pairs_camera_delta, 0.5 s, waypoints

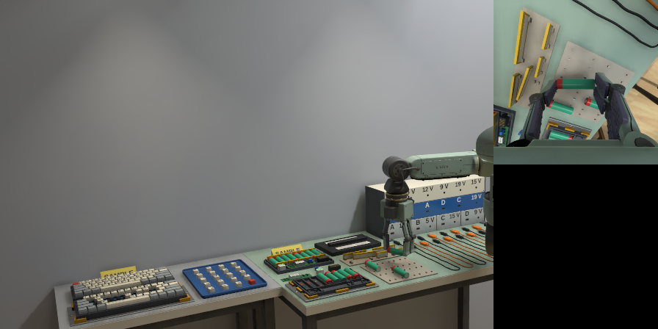R 464 253 1785, 6 98 18, 69 9 -72, 64. Camera 1453, -6 -98 -18

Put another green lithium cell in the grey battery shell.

position x=-80 y=+2 z=-40 rotation rx=-3.2 ry=-52.5 rz=-9.3 grip=-4
